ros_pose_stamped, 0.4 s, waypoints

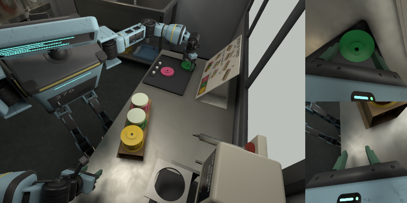R 508 -144 72, -31 49 -82, 84 54 0, 55. L 291 754 25, -1 1 -100, 93 -37 -1, 96. Base. Camera 801 -117 751, -45 46 -77, 69 73 3
right_pose: {position: {x: 0.5076, y: -0.1437, z: 0.0723}, orientation: {x: -0.457, y: -0.836, z: -0.147, w: 0.266}}
right_gripper: {position: 0.0545}
left_pose: {position: {x: 0.2914, y: 0.7536, z: 0.0251}, orientation: {x: -0.828, y: -0.561, z: 0.002, w: 0.007}}
left_gripper: {position: 0.0963}
base: {forward: 0.0000, left: 0.0000, turn_left: 0.000}

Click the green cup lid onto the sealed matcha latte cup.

right_pose: {position: {x: 0.5075, y: -0.1438, z: 0.0724}, orientation: {x: -0.457, y: -0.836, z: -0.147, w: 0.266}}
left_pose: {position: {x: 0.3063, y: 0.6976, z: 0.0667}, orientation: {x: -0.829, y: -0.560, z: 0.002, w: 0.007}}
left_gripper: {position: 0.0866}
